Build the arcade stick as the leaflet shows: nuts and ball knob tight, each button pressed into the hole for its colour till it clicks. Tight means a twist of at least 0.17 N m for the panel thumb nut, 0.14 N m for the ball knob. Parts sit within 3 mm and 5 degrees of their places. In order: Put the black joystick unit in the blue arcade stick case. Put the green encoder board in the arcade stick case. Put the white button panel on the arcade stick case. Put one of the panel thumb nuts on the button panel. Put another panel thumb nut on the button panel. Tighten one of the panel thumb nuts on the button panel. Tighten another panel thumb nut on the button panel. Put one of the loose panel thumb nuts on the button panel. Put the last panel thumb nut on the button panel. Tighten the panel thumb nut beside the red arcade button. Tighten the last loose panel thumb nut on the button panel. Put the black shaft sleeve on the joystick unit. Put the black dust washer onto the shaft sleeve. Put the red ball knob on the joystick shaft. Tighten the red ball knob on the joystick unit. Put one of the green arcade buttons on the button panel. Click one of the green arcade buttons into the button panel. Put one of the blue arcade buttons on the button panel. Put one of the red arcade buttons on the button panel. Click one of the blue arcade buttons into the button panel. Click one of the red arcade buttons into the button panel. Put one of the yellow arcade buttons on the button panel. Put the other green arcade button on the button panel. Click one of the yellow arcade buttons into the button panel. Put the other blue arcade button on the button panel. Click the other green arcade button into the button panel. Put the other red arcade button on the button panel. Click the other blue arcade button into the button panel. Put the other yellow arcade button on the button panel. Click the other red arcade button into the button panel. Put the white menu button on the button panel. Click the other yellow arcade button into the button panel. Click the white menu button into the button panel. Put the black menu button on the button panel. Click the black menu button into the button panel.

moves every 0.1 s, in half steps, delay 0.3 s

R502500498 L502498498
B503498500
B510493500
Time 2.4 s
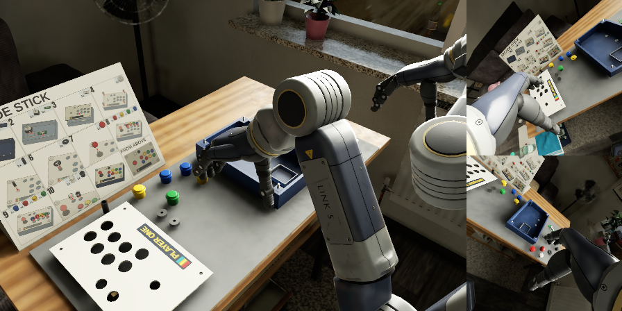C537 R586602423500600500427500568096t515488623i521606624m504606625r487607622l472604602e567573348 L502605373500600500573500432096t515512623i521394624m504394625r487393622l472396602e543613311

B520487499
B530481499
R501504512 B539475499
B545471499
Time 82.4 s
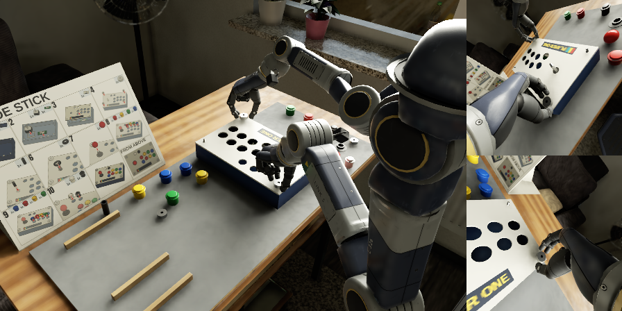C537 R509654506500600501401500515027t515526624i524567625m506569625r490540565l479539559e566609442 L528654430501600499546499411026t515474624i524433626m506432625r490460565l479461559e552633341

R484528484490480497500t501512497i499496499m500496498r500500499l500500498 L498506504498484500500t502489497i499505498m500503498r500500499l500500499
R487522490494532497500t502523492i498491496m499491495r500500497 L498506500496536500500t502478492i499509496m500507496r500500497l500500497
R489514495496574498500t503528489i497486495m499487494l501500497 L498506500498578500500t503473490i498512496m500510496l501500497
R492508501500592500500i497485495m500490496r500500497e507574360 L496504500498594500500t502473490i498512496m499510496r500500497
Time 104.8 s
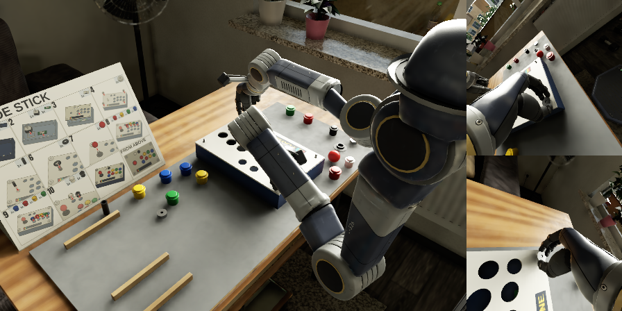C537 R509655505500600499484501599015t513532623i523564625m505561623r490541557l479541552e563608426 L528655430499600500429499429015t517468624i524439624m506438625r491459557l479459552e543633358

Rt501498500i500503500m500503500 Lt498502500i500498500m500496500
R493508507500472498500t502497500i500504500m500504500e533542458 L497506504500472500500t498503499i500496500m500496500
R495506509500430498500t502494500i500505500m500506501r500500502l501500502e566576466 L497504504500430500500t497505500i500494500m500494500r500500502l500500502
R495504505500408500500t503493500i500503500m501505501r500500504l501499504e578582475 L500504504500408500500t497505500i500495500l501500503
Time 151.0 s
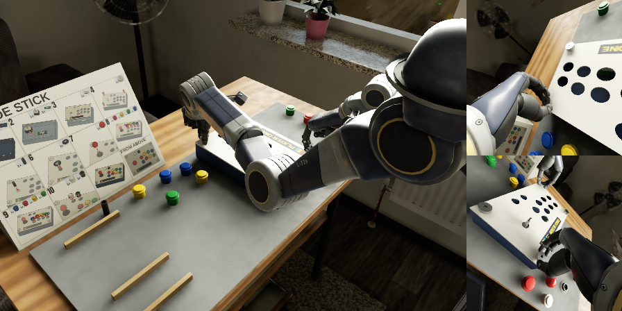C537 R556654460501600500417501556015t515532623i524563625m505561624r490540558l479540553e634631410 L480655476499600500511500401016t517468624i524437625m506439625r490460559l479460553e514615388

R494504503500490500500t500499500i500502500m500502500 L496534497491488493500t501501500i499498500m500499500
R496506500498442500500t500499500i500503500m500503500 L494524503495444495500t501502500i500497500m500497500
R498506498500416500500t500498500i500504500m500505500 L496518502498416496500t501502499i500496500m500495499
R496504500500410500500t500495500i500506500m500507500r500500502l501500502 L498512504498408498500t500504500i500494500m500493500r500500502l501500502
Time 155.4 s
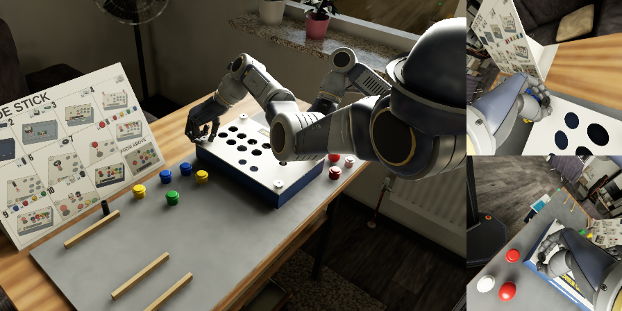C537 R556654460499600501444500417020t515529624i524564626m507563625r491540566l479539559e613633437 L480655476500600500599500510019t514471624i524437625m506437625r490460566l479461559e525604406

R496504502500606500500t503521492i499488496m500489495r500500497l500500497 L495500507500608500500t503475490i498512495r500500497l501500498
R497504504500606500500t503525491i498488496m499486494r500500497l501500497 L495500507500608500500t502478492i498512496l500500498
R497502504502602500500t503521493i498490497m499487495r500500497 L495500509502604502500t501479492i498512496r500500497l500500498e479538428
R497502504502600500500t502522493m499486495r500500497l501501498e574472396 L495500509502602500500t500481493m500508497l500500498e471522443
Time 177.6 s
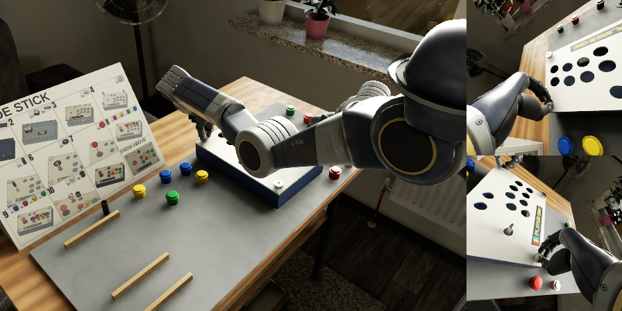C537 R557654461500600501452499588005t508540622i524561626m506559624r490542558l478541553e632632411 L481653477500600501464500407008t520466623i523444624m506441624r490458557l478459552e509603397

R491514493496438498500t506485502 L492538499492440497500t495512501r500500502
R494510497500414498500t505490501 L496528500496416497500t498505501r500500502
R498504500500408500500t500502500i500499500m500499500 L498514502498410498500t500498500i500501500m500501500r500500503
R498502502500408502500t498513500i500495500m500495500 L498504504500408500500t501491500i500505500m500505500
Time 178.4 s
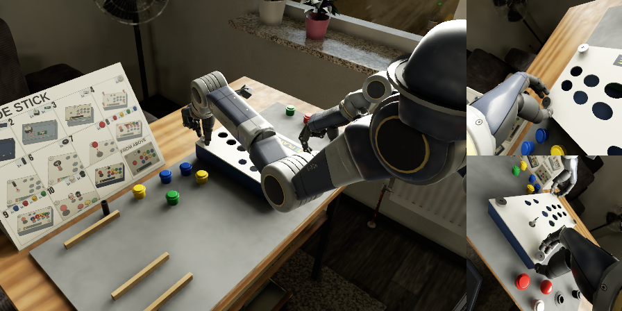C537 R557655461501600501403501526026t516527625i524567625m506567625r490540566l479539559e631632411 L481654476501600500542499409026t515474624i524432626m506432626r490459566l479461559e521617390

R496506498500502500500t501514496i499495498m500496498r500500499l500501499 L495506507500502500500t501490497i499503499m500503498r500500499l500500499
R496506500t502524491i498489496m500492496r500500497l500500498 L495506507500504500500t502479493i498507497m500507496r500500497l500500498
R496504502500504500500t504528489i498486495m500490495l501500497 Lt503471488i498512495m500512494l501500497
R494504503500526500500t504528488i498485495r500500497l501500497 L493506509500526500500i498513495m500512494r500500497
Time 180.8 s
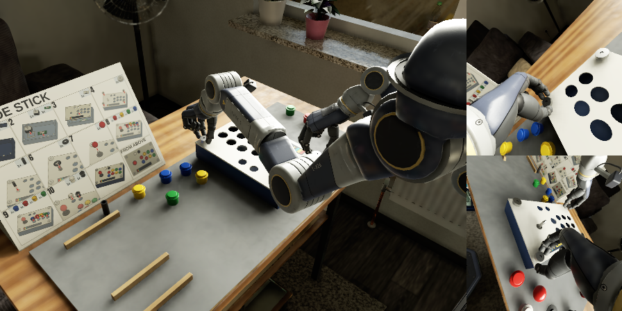C537 R556655461500600501400500505026t515523625i524564625m506564625r490540566l478539560e628633416 L480654476500600500560500420021t515472625i524436626m506436626r490460566l478461560e525618390

R496506502498504498500t503526490i498485495m499489495r500500497 L493506509500504500500t503473490i498512496m499512495r500500497
R496506502498526500500r500500497l501501497 L493506509498526500500t502472489i498512495m500513494r500500497l501500497
R496506502500560500500t503521492m500491497r500500497 L493508509498560500500t502472488i498513495m500513494r500500497
R494506501500580498500t503517494i497487496m500493497r500500497l500500498 L493520507498582498500t501477490i499507497m500511495r500500497l500500498
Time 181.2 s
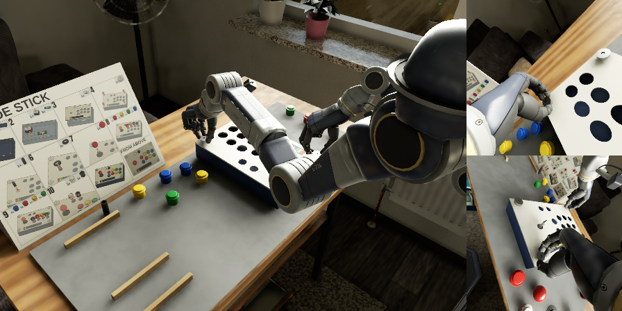C537 R556655460500600501400500506015t515532623i524564625m506560623r490540564l479539557e628633416 L480654476500600500560500420016t516469624i524439625m506438624r490460564l479461557e525618390

R494506501500586500500t505520493i497486495m500490496r500501497l500500498e547472426 L495528505498590496500r500500497l500500498
R494508503500588500500t508523492i497486495m499488495l500501498 L498538502495590495500t497479492i499507498m500509496l500500498
R494506503500588500500t511523491i497485495r500501497l500501498 L504552498493590493500t494482493i499507498m500507497r500499498l500499498
R492506501500566502500t509523491i497485495m499490496l500501498 L507558495491568491500t492485494i499506498m500504497r499499498
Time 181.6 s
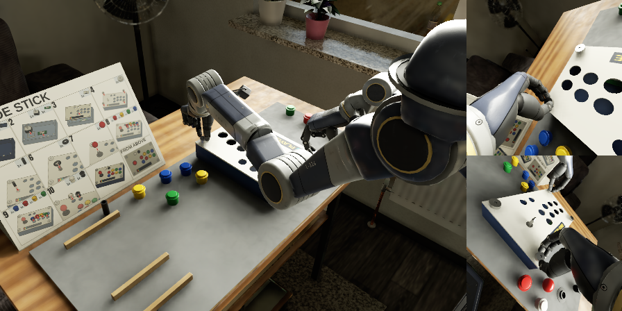C537 R557655460501600500413501550013t510533622i524562625m506560624r490540560l479540554e632631411 L480653476500600500519500402007t523464623i523442623m506441624r491460560l479461555e520616391

R490510499500530502500t508515495i497487496m500496499r500501498 L509558493489534489500t489489496i500504499m500502499l500499499
R492510497t508511497i498491497m501498500l500501499 Lt488492498i500502500m501499500r499499499l500499499
Rt508506499i498494499m501501501r500502499 Lt487493498
Rt508501501i499496500m501503502 L509558491489502491500t492495499i500501500m501498500r500499499
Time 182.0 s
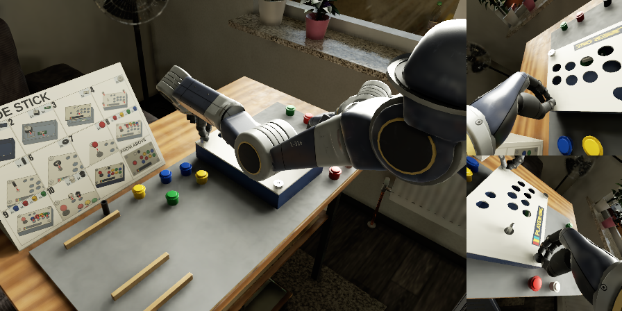C537 R557654461500600501451500587000t508540620i524558624m505551621r490541557l478541552e632631411 L479653477499600501466500406004t530463622i522442623m505445623r490459558l479460552e509604396

R491508495t507499501i499498500m500504502r500500501l501499501 L509554493t493497499i501500500m501497500r500499500
R491504491t507492502i500504500m500510502l500500503 L509548493t492505501i501494501m501492501r500501504l500500502
R491504491t507485503i500511500m500515502r500498505l501497505 L509544495t491512501i501489501m501487502l501502506
R491506493498496500500t507484503i500511500m500514501r500499505l500499504 L504542498489500493500t491514502i501488502m500487503r500501508l500501504
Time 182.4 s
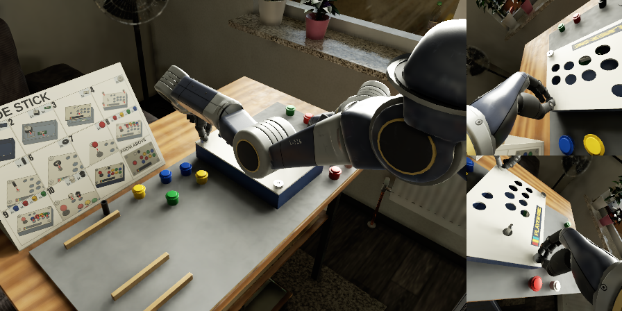C537 R557654461500600501452499588001t508540621i524558625m506554623r490543556l478542551e632632411 L479653477499600501465501406006t527463623i523442624m505444623r490458557l478459552e509603397

R491508495498472498500t505484502i500509500m500509501 L498534500491476495500t494511501
R494506499498438498500t502492501i500504500r500500502l500500502 L494524503496438497500t497505500m500497500l500500502
R496504500500416500500t500498500i500501500r500500502 L496518502498416498500
R498504500500408502500l500500502 L497508504500410500500r500500501
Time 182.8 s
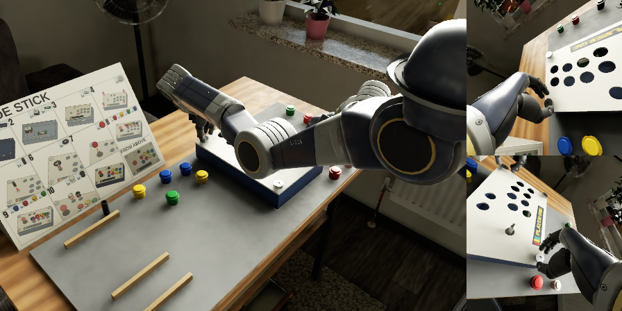C537 R556654460501600500449500586029t515526624i524569625m506569625r490541561l478540556e632632411 L480653477499600500467500406030t517475624i524430625m506430625r490460563l478460556e509604397

R496504502500414502500t499502500r500500502 L497504508500414500500l500500502
R494506503500436502500r500500502 L493510509500434500500
R494510503500454500500l501500501 L491514509500454500500l501500501
R496510502500464500500r500499501 L493514509500464500500
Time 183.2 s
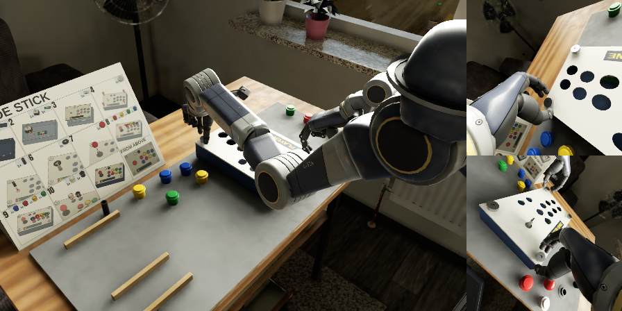C537 R557654460501600500408501540035t515521624i524571625m506571625r490541563l478540558e632631410 L481653476500600500528500404034t515478624i524429626m506429625r490460566l478461558e519616390

R496510500500470500500r500499501l501499501 L495512507500470502500
R498508500500484500500 L495508507500484500500
hold
R496506502 L495508507
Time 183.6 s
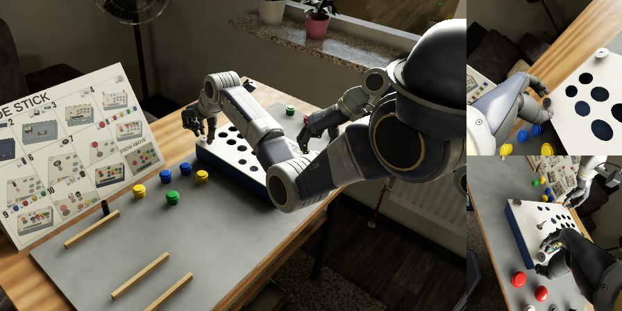C537 R556655460500600501400500507034t515522625i524571625m506571625r490540565l479540559e629633415 L480654477500600500559500420034t515478624i524429626m506429625r490460566l479461559e524618390

hold
hold
hold
hold
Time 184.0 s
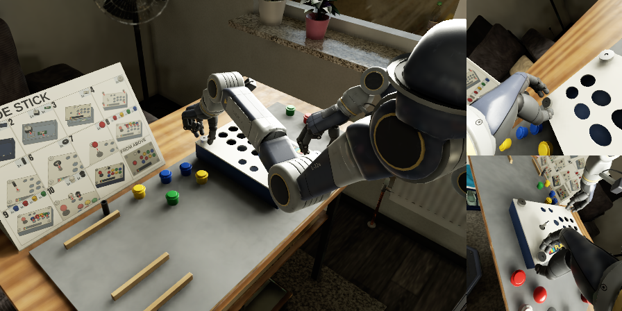C537 R556655460500600501400500502034t515522625i524571625m506571625r490540566l479539560e628633416 L480655476500600500563500422034t515478624i524429626m506429625r490460566l479461559e525618390

hold
L495508507
R496506498 L495510507
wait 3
R496506500 L495508505
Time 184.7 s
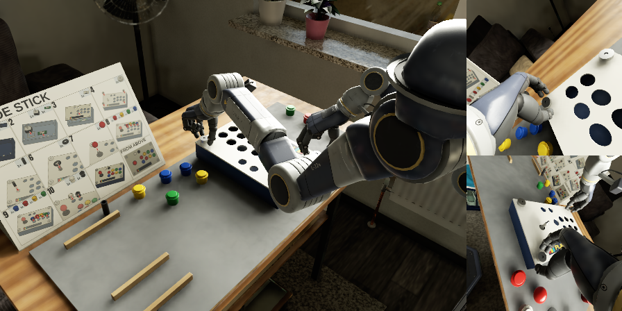C537 R556655460500600501400500502034t515522625i524571625m506571625r490540566l479539560e628633416 L480655476500600500563500422034t515478624i524429626m506429625r490460566l479461559e525618390

Rt500505500i500496500m500495500 L495510505500502500500t500497500i500506499m500504500
R496506498498502500500t500511500i500489500m500489500 Lt500489500i500507499m500511500
R496506500498504500500t501508498i500496499m500496498r500500499l500500499 L495508507498502500500
Rt500502500i500498500m500497500r499500500l499500500 L495508507498504500500t500496500i500504500m500505500
R496504500500502500500t500504499i500498500m500497499l500501500 Lt500502500i500504501m500499500
Rt501516495i499491498m500491497r500501498l500500498 L493510507500502500500
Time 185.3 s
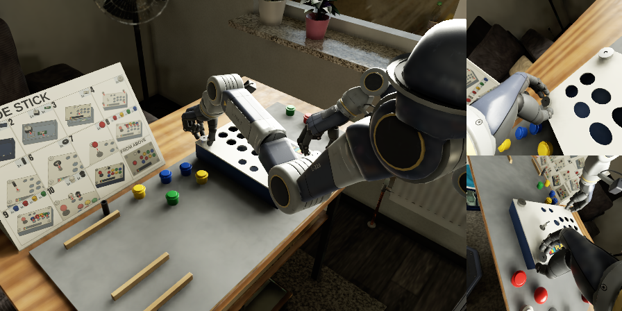C537 R556655459500600501400500503029t515525625i524569625m506569626r490540566l479539560e628633415 L480656476500600500562500422030t515477624i524432625m506431625r490460566l479461559e525619390

R496504500500502500500t503527490i498486495m499486494r500500497l501500497 L495510507500502500500t501489497i499503499m500506498r500500499l500500499
R496506500500504500500t504530488i498487495m499485493l501500497 L495510505500504500500t502475492i498507496m499512495r500500497l500500497
R494504501500508500500t503522492i499491497m500489495r500500497l501501497 L495510505500508500500t503468488i498511495m499515494
R494504503500534498500m500489496r500500497 L495508507500534500500r500500497l501500497
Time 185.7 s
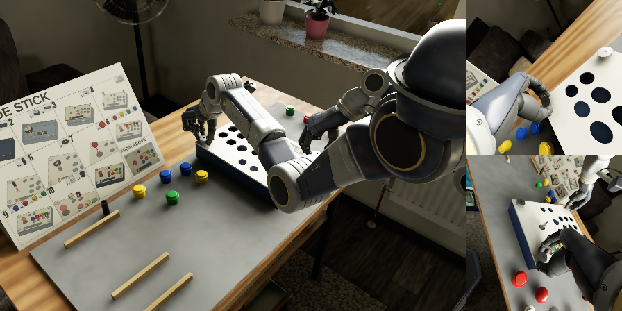C537 R556655459500600501400500505018t515530624i524562625m506564625r490540565l478540559e629633415 L480656476500600500560500420021t515473624i524438626m506436625r490460566l479461559e524618390

R494504503500564498500t504524491i498491497m500487495l500500498 L493510507498564500500i498512495m499515493r500500497e497514474
R494504501500576500500t506527489i497489496m499486494r500501497l500500498 L493516507498578498500t500472488l501499498e488506483
R494504503500578502500t508528489m499485493l500500498e544470428 L495522507498580496500t496473489i498514495m500513494r500500497l500500498
R497504504500580500500t509527490i498490497r500501497l500501498 L496532502495580495500t493474489m501511495l500500498
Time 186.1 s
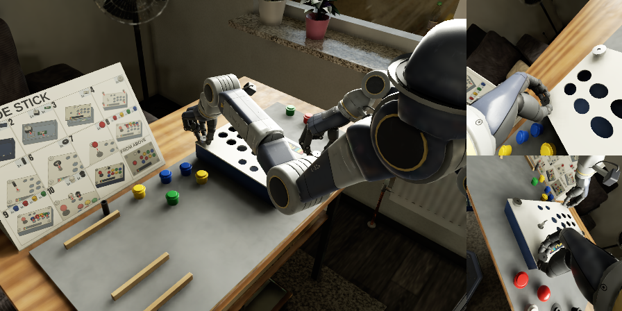C537 R556656459501600500402500517016t513531624i524561624m506563625r490540561l479540555e630632413 L480656476500600500550500414015t518469624i524438625m506439625r490460563l479460556e523618389

R497504508500576500500t505524490i498492497m500483492r500501498l500501498 L500540500495574493500r500499497l500500498
R499504508500548500500t507523491i499494498 L504544500493548493500t493475490i498512496m501508496l500499498
R501504508500520500500t509523491i499496498m499484493r500501499l500501499 L506544497491520495500t491477491m500506498r500499498
Rt510522492i499498499m498483493r500501499 L508544497t489478491i498511496m500504498r500499498l500499499
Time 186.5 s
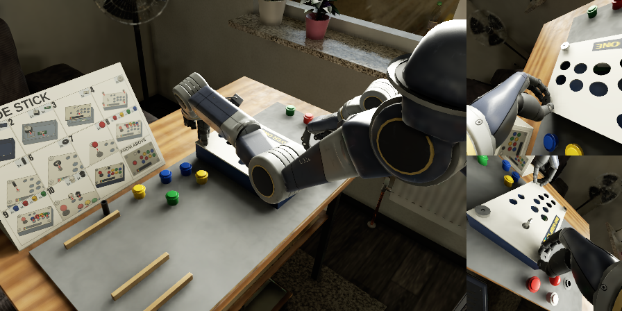C537 R556656458500600500422500563014t513533623i523559624m506565626r490541558l478540553e634630408 L480656476500600500502500400013t521467624i524437625m505442624r490460560l479460554e514611392

Rm498483493 Lt488479492i498511497l500499499
Rt506519493r499501499 Lt488480492m501503498r500499499
Rt499515494i499497499m498482492 Lt487481492i499511497r499499499
Rt499512496i500497499m498486494r500501500 Lt494486496i499508498
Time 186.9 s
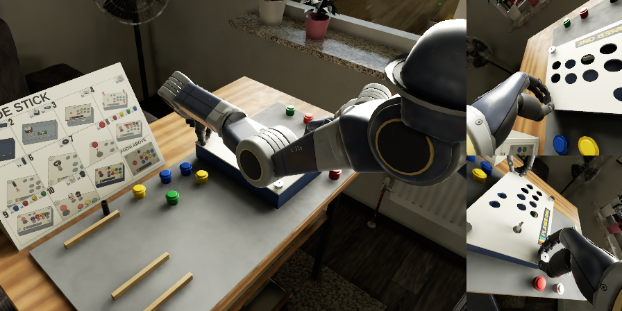C537 R555656458500600500443500582014t511532623i523557623m507566626r490542557l478542551e633631409 L479656476500600501474501404013t522467624i524436625m505444624r490459558l478459552e510606395

R503504508500502498500t500504499i500499500m499495499r501500500 Lt497495499i500503500m500501500r500501500
R505504507500504498500t500499500i500501500m501501500 L508544499489504495500t500501500i500499500m500499500
R503506508500502498500t500499500i500503500m501502500 Lt500502500i500498500m500498500r501500500
R503506506t499498500i500503500m501503500 L508544499491500493500t499503500i500496500m500496500
Rt499497500i500504500m500504500 L508542497491500493500t499504500i500495500m500495500
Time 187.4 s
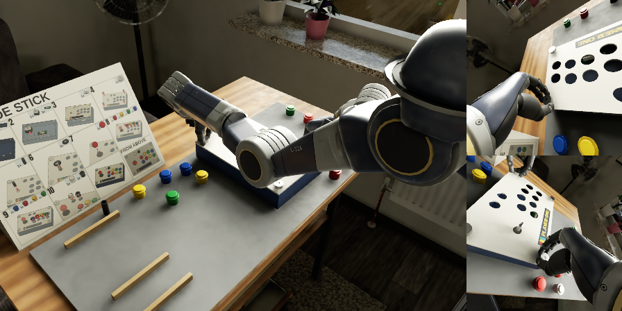C537 R555655458500600500444500583010t520536623i523556623m507566626r490543556l478542551e633631409 L479656476500600501474501404014t522468624i524435625m505443624r490458556l478458551e510606395

Rt496490501i500509501m499504500r500498504l501498502 Lt495508500i500491500m500487501r500502503l500502504
Rt494488501i499510501m499502499r499499504l500499503 Lt494509500i500492500m501487500r499501506l500501503
R494504501t494490501i500510501r499500505l500498506 L500540498t493508501i500493501m501491501l501502506
Rt498497500i500503500r500499505l500500504 Lt494506501i500495501m501498501r500500503l500500503
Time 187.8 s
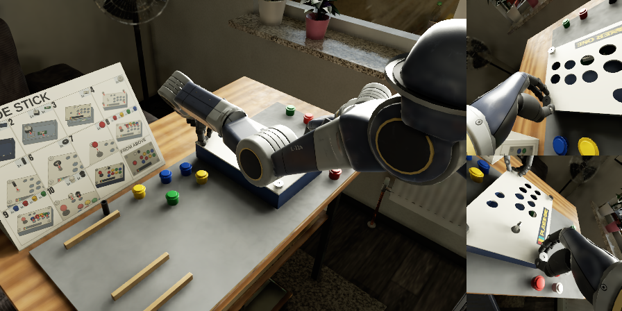C537 R556655459500600500445500583017t521533623i524561624m508569626r491543556l478542551e633631409 L480656476500600501473501404020t522471624i524433625m505440624r491458556l478458551e511606395

R492500499t500501500i501499500r500499505 L496536498t498497501i500502501m501503501r500500505l501501505
R494480501500498500500r500499503l501500502 L496510498493498495500t500494500i500505500m501505500
R501460506500496500500t500501500m500499500r500500502l500500502 L489484493493496495500t501494500i500506500
R524466531498488500500 L464484468493488495500t501496499i500502499
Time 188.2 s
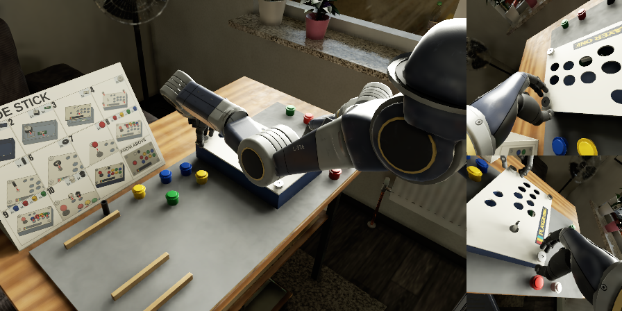C537 R556655459501600500445500583036t515521624i523573625m507571625r490541562l478540556e633631409 L480656476500600500472500404040t514481624i524424625m506427625r490460562l479460557e511606395

R548484561498480500500r500500501l500500501 L435492443496482497500t501492498i500504499m500503499r500500499l500500499
R559500571500478500500 L419502431498478496500t501500500i500503500m499500500r500501500l500500499
R559512573500478500500 L415506432498476498500m500499500r500500501l499500500
R559522575500476500500l501499501 L415508432498478498500t500504501r500500501l500500501
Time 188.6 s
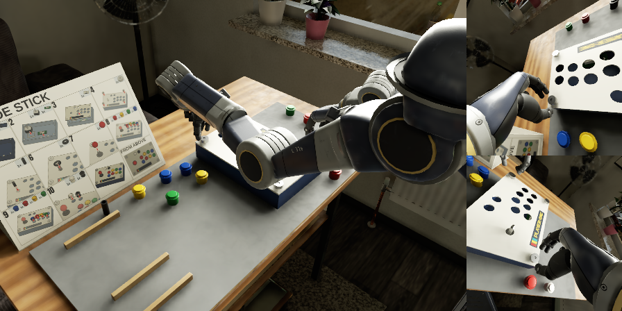C537 R559648462501600500441500581033t515523624i524571625m507571625r490540565l478540558e631631411 L477648473500600500477500403029t514475625i524429626m507432625r490460566l479461560e510607393

R559528573500476500500 L417510431498478498500
R550532561500482500500 L417512431498478498500l501500500
R536532544502486500500 L417514431498478498500
R519532526500490500500 L415516432498476498500
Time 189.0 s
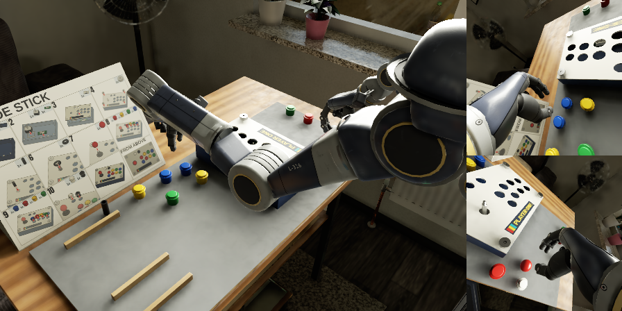C537 R571649476501600500430501571033t515523624i524571625m507570625r490540566l478540559e628631409 L462646458500600500492500400027t515474624i524432625m506432625r490460566l478461559e506611385

R505530511 L415518432500476498500
R498522504500500500500 L417520429500478498500
R498514502 L419524431498478498500
L431530444498480496500
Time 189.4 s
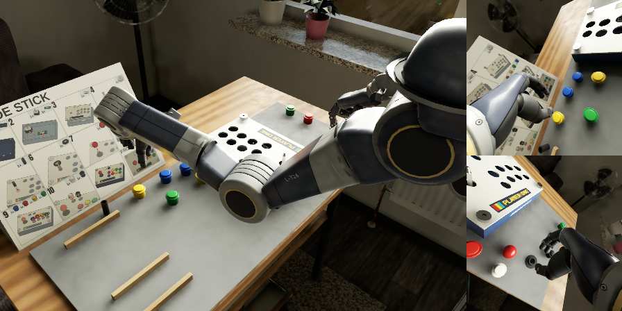C537 R581655488500600500420500561033t515523624i524571625m507570625r490540566l479539560e625632412 L443646440500600500511500401028t515475625i524432626m507431625r490460566l479461560e502611379

L449534458498486496500
R497506504 L469540478498492496500
L487546493
L494542503
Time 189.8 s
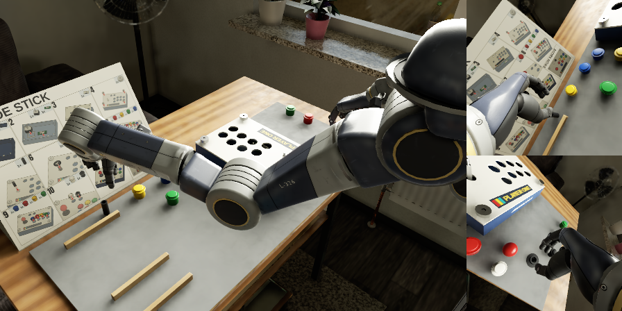C537 R582658488501600500420500560033t515523624i524571625m507570625r490540566l479539560e625632411 L427648424500600500528500404028t515475625i524432626m507431625r490460566l479461560e497609374

L497536504
hold
hold
hold
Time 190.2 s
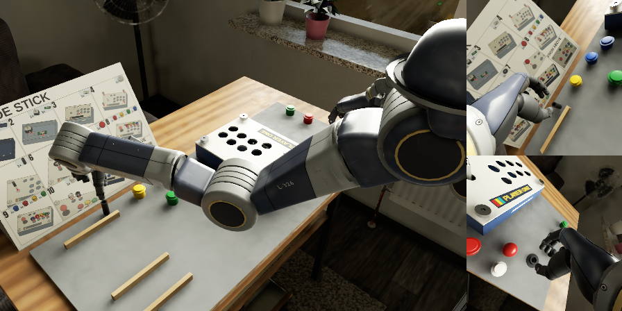C537 R581658488501600500420500561033t515523624i524571625m507570625r490540566l479539560e625632411 L423652420500600500531500405028t515475625i524432626m507431625r490460566l479461560e495608372

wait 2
R498506504 L498520504
hold
R498504504
R498504504
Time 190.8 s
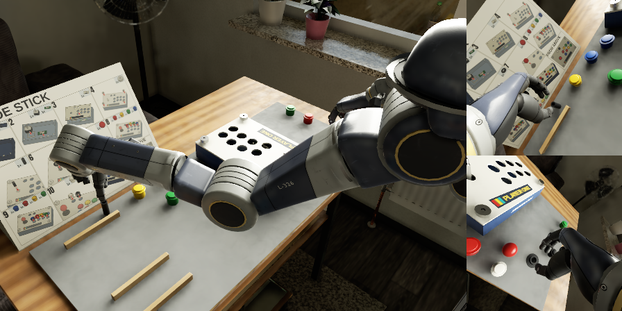C537 R581658488501600500420500561033t515523624i524571625m507570625r490540566l479539560e625632411 L423653420500600500531500405028t515475625i524432626m507431625r490460566l479461560e495608372

hold
L497524504
L496540502499498494500
L496558502
L498568502
L500570504497500492500
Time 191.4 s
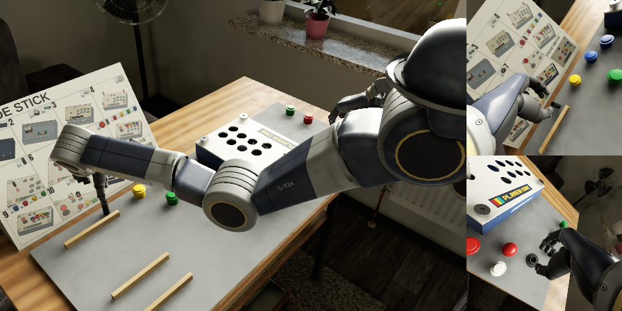C537 R582658489501600500420500561033t515523624i524571625m507570625r490540566l479539560e625632411 L424654420500600500531500405028t515475625i524432626m507431625r490460566l479461560e496608372

L502562504
L502552504t500495500i500505500m500504500
L506546503499502490500t500494500m500505500
L506540503i500506500
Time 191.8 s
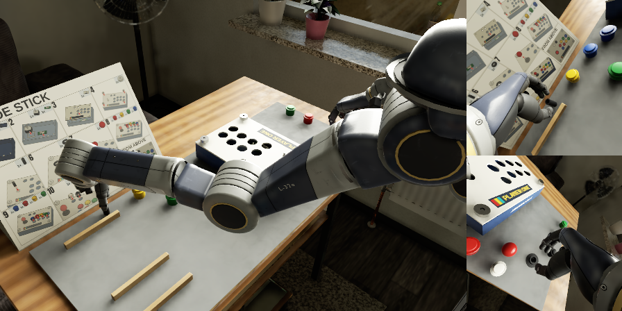C537 R582658489501600500420500561033t515523624i524571625m507570625r490540566l479539560e625632411 L423662420500600500532500405028t515475625i524432626m507431625r490460566l479461560e496608372

Lt500496500i500504500m500505500
L502536504497500492500t500496499i500503499m500502499r500500499
Lt500497500i500504500m500503500
L505536505497502492500t500496500i500505500m500504500
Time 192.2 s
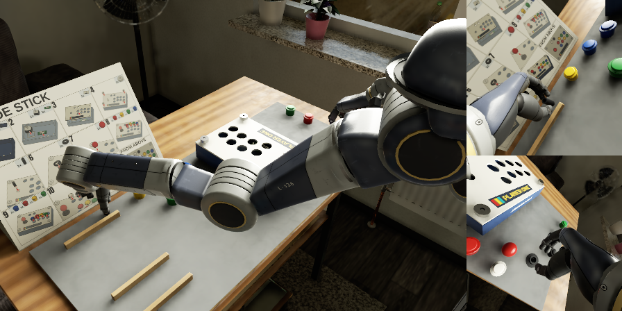C537 R582658489501600500420500561033t515523624i524571625m507570625r490540566l479539560e625632411 L423664420500600500532500405018t515470625i524437626m507436625r490460566l479461560e495608372

hold
L504534503i500506500m500505500
Li500502499m499500500
Lt500494498i499503499m499501499l500500499
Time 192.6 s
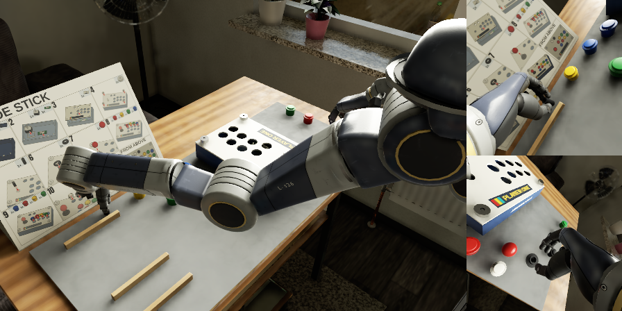C537 R582658489501600500420500561033t515523624i524571625m507570625r490540566l479539560e625632411 L423664420500600500532500405010t515466624i524442626m507440625r490460566l479461560e495608372

Lt501489496i498503498m500503498r500500497l500500498
L502532504t501489496i499504498m500504498l501500497
L502526504t501493498r500500497
L502518504r500500497l501500497
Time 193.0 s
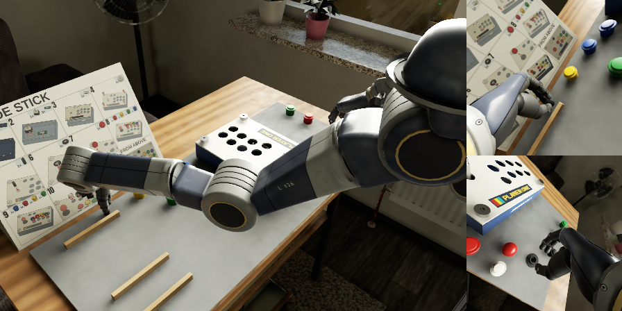C537 R582658489501600500420500561033t515523624i524571625m507570625r490540566l479539560e625632411 L423664420500600500532500405008t515465625i524444626m506442625r490460566l479461559e495608372

L500508504r500500497
L499498506497500494500t501492498r500500497l500500498
L499490506r500500497l500500498
L498490504499500494500l500499498
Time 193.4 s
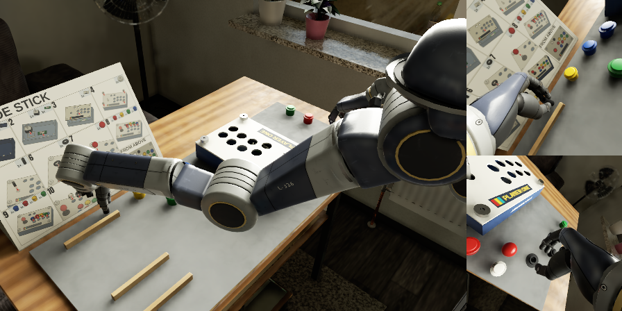C537 R582658489501600500420500561033t515523624i524571625m507570625r490540566l479539560e625632411 L423663420500600500532500405006t515464624i524444625m506442625r490460562l479461556e495608372

L497502504i498505499r500499498l500499498
Lt501491497
L495520505l500499499
Li499506498r499499499
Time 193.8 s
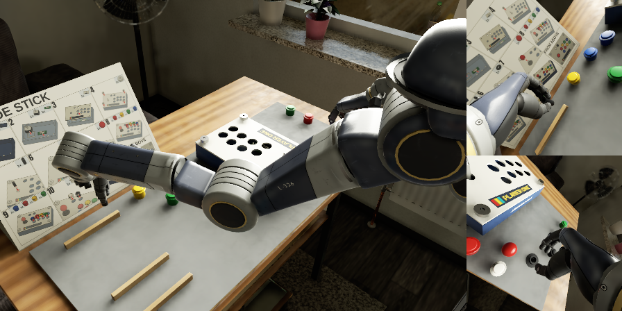C537 R582658489501600500420500561033t515523624i524571625m507570625r490540566l479539560e625632411 L424656420500600500532500405006t515464624i524444625m506442625r491460559l479461553e496608372

Lm500504498l500499499
Lr499499499l500499499
L509516509500500496500t501491497r500498499
L530504517500500498500t501490497
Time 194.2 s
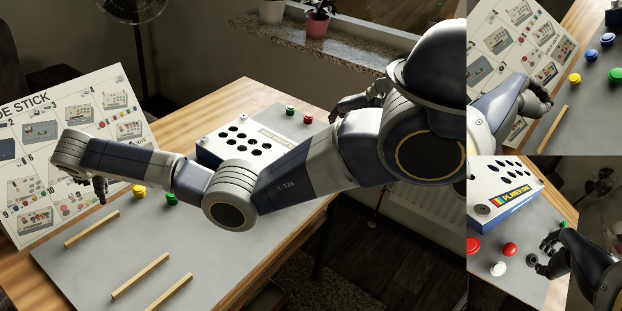C537 R582658489501600500420500561033t515523624i524571625m507570625r490540566l479539560e625632411 L423655420500600500532500405006t515464624i523443626m506442625r491459557l479459552e495608372

L557494521500500500500
L578486527
L588482532
L593484533502500498500
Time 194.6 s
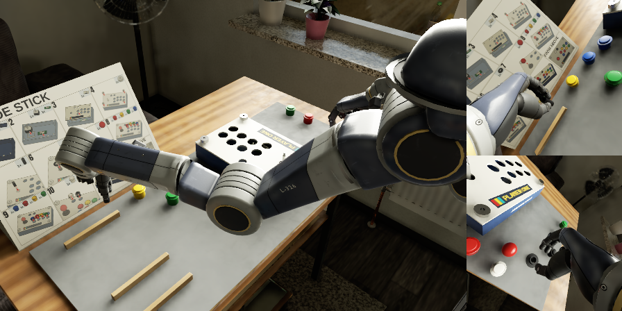C537 R582658489501600500420500561033t515523624i524571625m507570625r490540566l479539560e625632411 L425655421500600501532500405006t515464624i524444626m506442625r490458556l478458551e499611372

L590484531
L590484531
L590486531
L590486531502502498500
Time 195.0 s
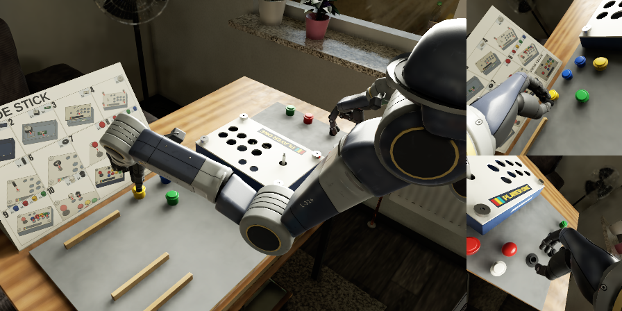C537 R582658489501600500420500561033t515523624i524571625m507570625r490540566l479539560e625632411 L447650427500600501532501405006t515463624i524444626m506442625r490457556l478458551e513622371

L593486533
L590486531
L590486531
L592486531
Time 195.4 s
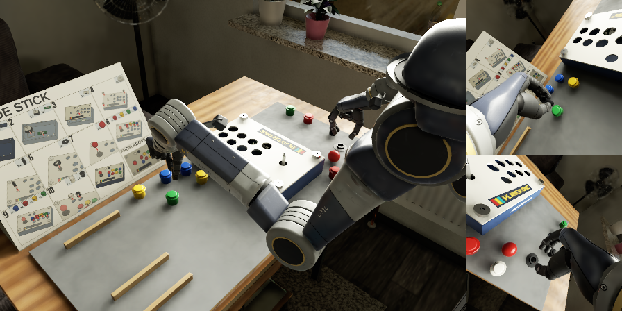C537 R582658489501600500420500561033t515523624i524571625m507570625r490540566l479539560e625632411 L465646432500600502532501405006t515463624i524444626m506442625r490457556l478458551e525628368

L592486531502500500500
L590488531i498507497m500505498
L592488531
L593488533502500498500
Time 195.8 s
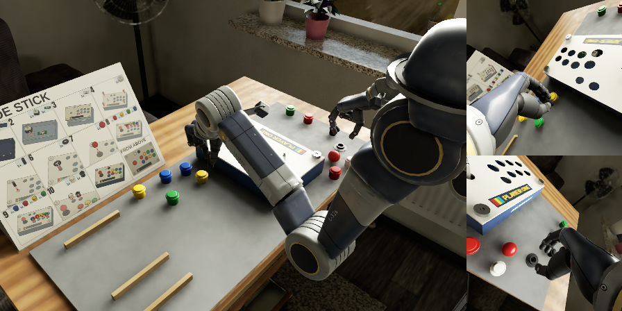C537 R582658489501600500420500561033t515523624i524571625m507570625r490540566l479539560e625632411 L490642439500600502532502405006t515463624i524444626m506442625r490457556l478458551e533631365

L593490533
L594492531
L586494528
L569498524
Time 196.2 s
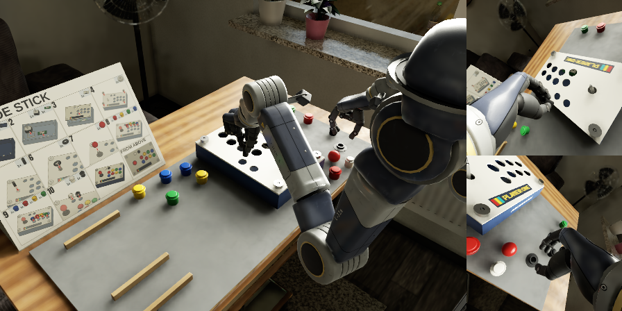C537 R582658489501600500420500561033t515523624i524571625m507570625r490540566l479539560e625632411 L508638445500600504532503405006t515464624i523444625m506442625r490457556l478458551e537632364

L547508519500502500500
L524520511
L507522505
L500518504
